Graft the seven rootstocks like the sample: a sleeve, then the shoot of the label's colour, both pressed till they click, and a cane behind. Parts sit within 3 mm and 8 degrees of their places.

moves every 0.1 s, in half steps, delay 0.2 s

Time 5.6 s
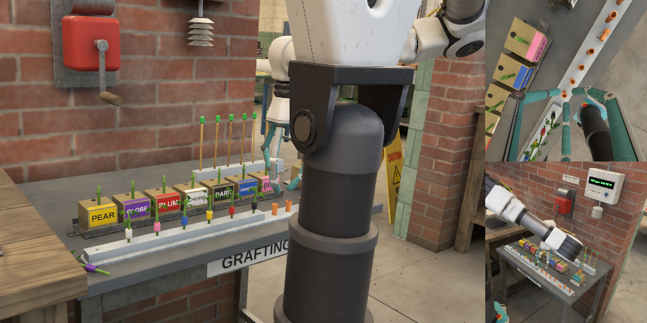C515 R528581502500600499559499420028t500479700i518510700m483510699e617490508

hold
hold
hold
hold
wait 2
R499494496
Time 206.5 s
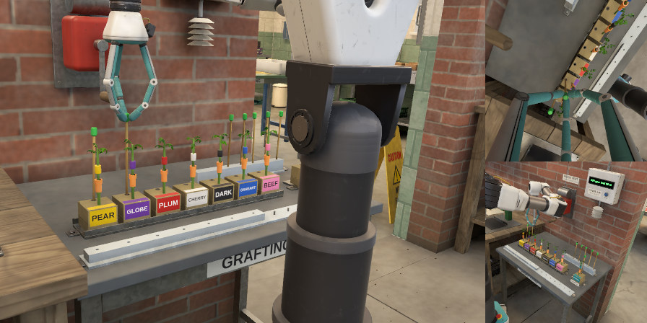C515 R445543486500600500560500420007t500489698i508505698m492505698e531476510

R498532488i496497499m504497499
R497524491t500504499
R499516496t500504499i497497498
R498508498m504498498
Ri497497499
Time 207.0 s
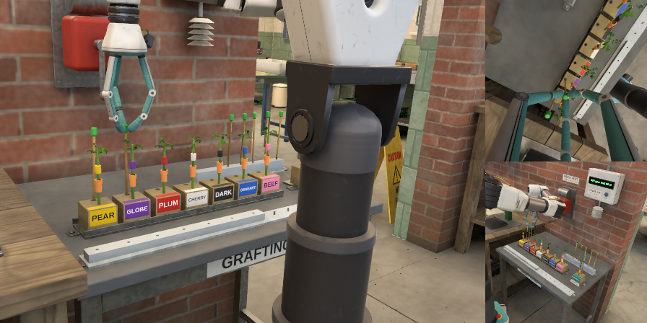C515 R445548485500600500560500420008t500488699i508505699m491504699e531479509

Rt500503499
Rm503498499
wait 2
Rt500502500i499499500m502499500
R500502498t500500501i501500500m501500500
Rt500499500m499500500
R500500498t500498500i501501500m498501500
Rt500497500i502501500
R499492496t500497500i502502500m497501500
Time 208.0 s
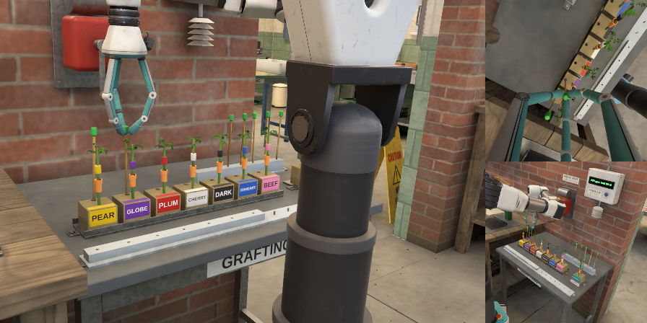C515 R445549485500600500560500420010t500487699i510505699m491505699e531479509

R499478496t500494500i508505500m493504500
R497464495
R489454492t500496500
R476452486m498502500
R453462475
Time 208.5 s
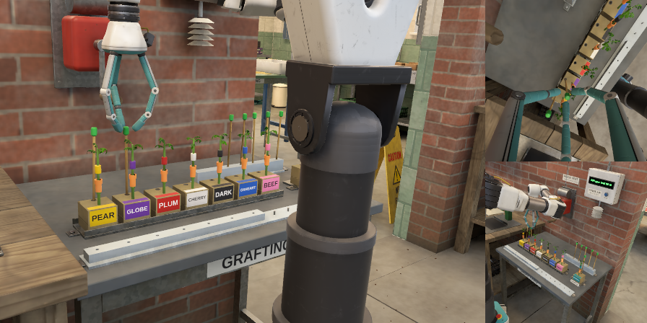C515 R445546485500600500560500420027t500480699i517510699m483509699e531478509

R433476465
R427492462
R435504466
R457516475
R478522486
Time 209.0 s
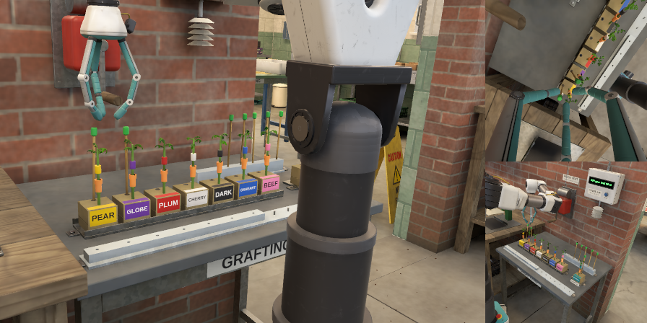C515 R435541480500600500560500420029t500479699i518511699m482511699e522474505

R493518493
R498510498
hold
hold
hold
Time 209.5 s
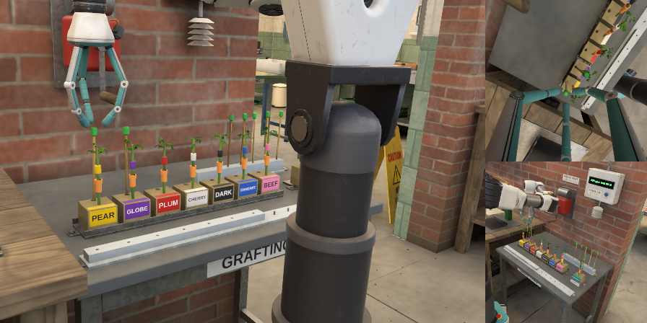C515 R431544478500600500560500420029t500479699i518511699m482511699e517475501

R498512498t500504500i496497500m504498500
R498524498t500510500i491495500m509495500
R498528498t500511500i491495500m509494500
R500522498t500503499i495497498m505497498
Rt500500501i499500500m500499500
Rt500502500i497499500m502499500
Rt500506499i494497499m506497499
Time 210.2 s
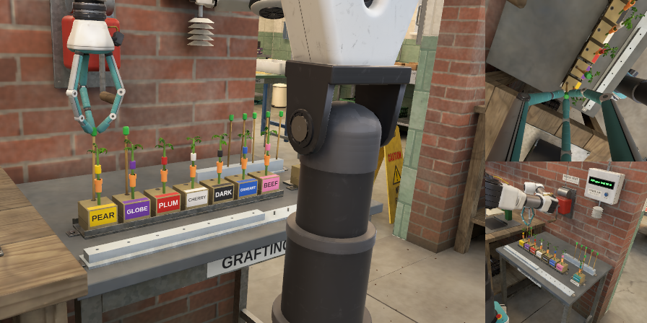C515 R431548478500600500560500420010t500489699i510506699m490506699e517477500

R499500496
R499500494i494496498m506497498
R498500490
hold
R499502492
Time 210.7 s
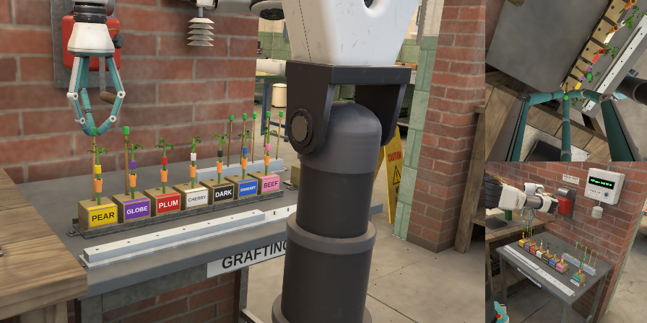C515 R431549478500600500560500420008t500490699i509505699m491505699e517477500

hold
hold
R498502488
R497502479
R495502477
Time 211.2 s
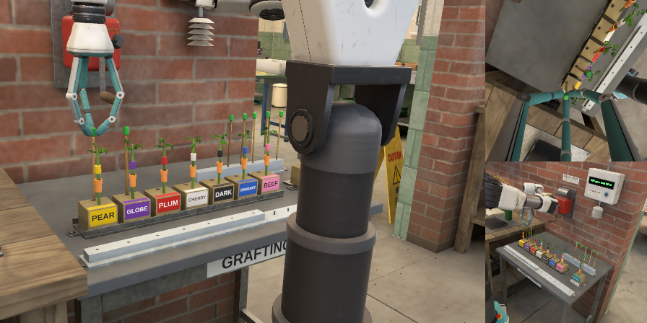C515 R431549477500600500560500420008t500490699i509505699m491505699e517477500

hold
hold
hold
hold
R501502496t500502500i497499499m503498499
R501504496t500499500i500500501m500500501
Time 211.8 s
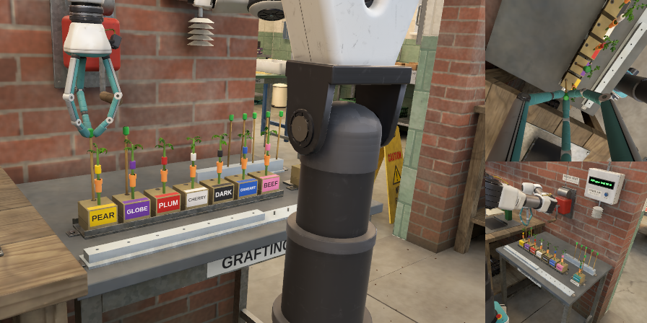C515 R430549475500600500560500420008t500490699i509505699m491505699e516477499

Ri501500500m499501500
R498500498t500498500i501501500m499501500
R498496498t500498500i502501499m498501499
R498492498t500497500i503502500m498501500
R499478496t500492500i508504500m493504500
R502464498i507504500
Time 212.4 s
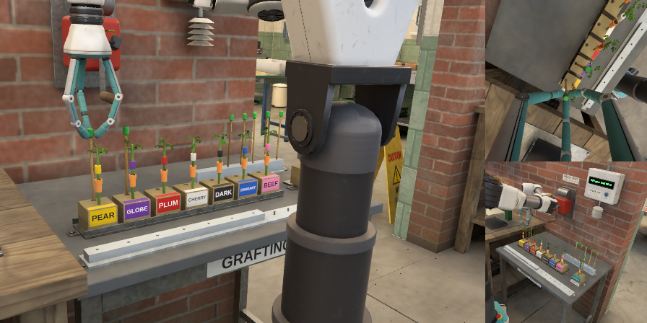C515 R430549475500600500560500420013t500487699i511506699m489507699e516478499

R512452504t500495500
R526452512m498501500
R550462528t500499500
R570476541
R576492544e572514546
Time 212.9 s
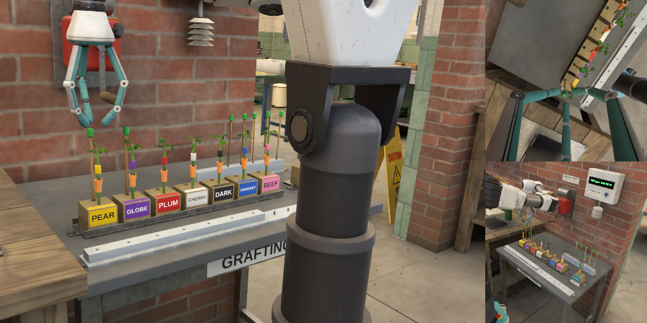C515 R432543476500600500560500420029t500479699i518510699m482510699e517475501

R567506539e563518536
R545516525
R522522512
R508518501
hold
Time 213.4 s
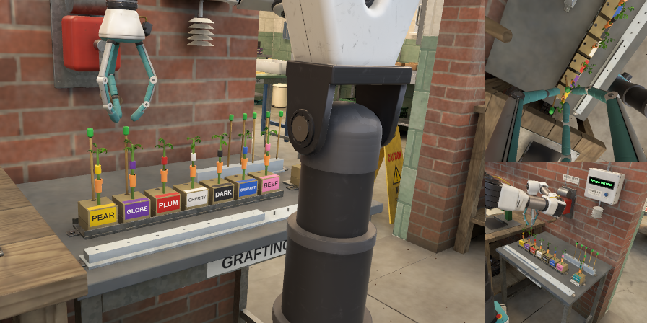C515 R445542484500600500560500420030t500479699i518510699m482511699e529476509

hold
hold
hold
R500512498t500502500i498499500m502499500
R500524498t500508500i493496500m507496500
R500528498i494497500m506497500
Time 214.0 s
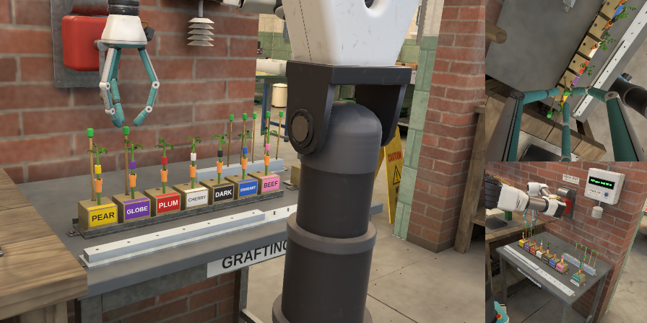C515 R445544484500600500560500420030t500479699i518510699m482511699e530477509

R500522498t500504499i494497499m506497499
Rt500501500i499500500m501499500
Rt500504500i497498500m503498500
Rt500503501i497498501m503498501
Rt500499500i500499500m501500500
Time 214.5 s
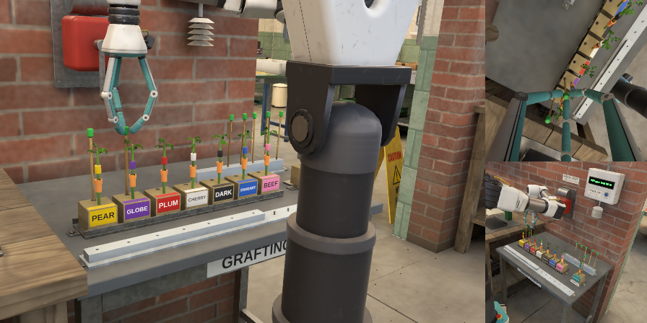C515 R445549484500600500560500420014t500486699i512507699m489507699e531479509

R496498499t500504499i495497498m505497498
R494500501
Rt500505499i494497498m505497498
R496502499m505497498
R498502498
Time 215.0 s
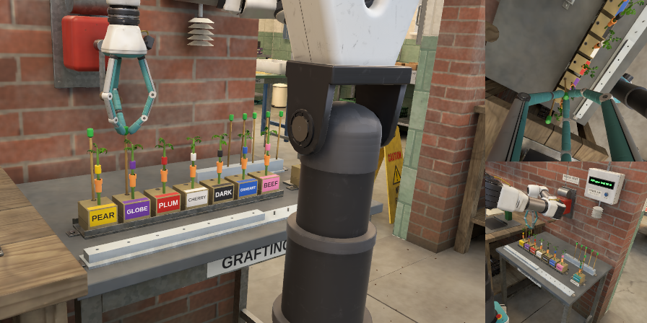C515 R445549484500600500560500420009t500489699i509505699m491505699e531479509

R500502500
R501502508
R501502516
R503500517
hold
hold
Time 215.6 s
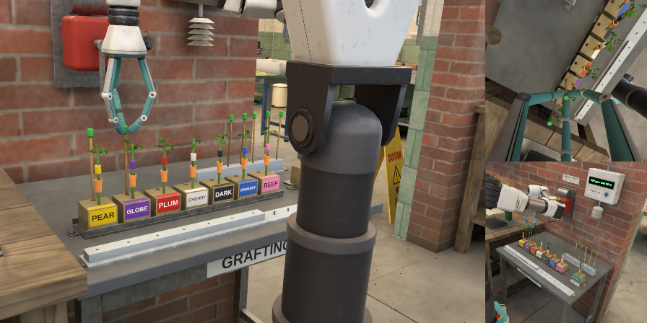C515 R445549486500600500560500420008t500489699i509505699m491505699e531479509

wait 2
R498502498t500502499i498498499m503499499
Rt500501500i500500501m500500501
Rt500499500i501501500m499500500
Rt500498500i501501500m498501500
R500498498t500497500i502501499m498501499
